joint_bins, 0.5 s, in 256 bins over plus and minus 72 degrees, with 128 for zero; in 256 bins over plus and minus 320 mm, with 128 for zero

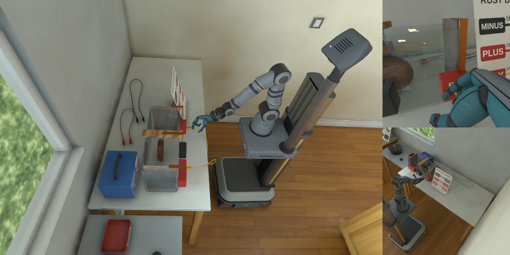R joints 1 0 8 141 2 -18 59, 488 83 937, 45 58 -68, 79 -61 0, 16, tips 12 20 104, 13 60 105, 5 37 62. Torso joints 492. Base. Camera 622 895 1906, -8 -65 -76, -100 5 7

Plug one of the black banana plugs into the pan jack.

152 142 107 116 16 88 191 50 128 128 128 128 128 128 128 128 128 128 128 128 128
